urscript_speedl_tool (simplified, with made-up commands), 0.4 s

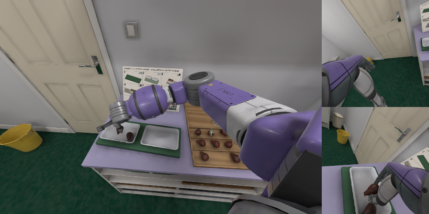R -221 479 358, 0 100 0, -59 0 81, 19, tips 15 24 124, 15 70 125, 7 45 63, -10 43 56. L -546 178 -119, 0 100 0, 57 0 -82, 96, tips 15 12 123, 21 -106 124, 4 -106 125, -13 -107 122. Base. Head -34 42. Camera 1359, 0 68 74, 100 0 0

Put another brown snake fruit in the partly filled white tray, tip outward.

right: speedl(in_tool([-0.004, 0.002, 0.050, 0.02, 0.01, 0.02]), a=5)
right: rq_move(246)
right: set_thumb([0.000, 0.000, 0.000])
right: set_index([0.000, 0.000, 0.000])
right: set_middle([0.000, 0.000, 0.000])
right: set_ring([0.000, 0.000, 0.000])
left: speedl(in_tool([0.000, 0.000, 0.000, 0.00, 0.00, 0.00]), a=5)
left: rq_move(0)
left: set_thumb([0.000, 0.000, 0.000])
left: set_index([0.000, 0.000, 0.000])
left: set_middle([0.000, 0.000, 0.000])
left: set_ring([0.000, 0.000, 0.000])
set_base([0.000, 0.000, 0.000])
set_head([0.00, 0.00])
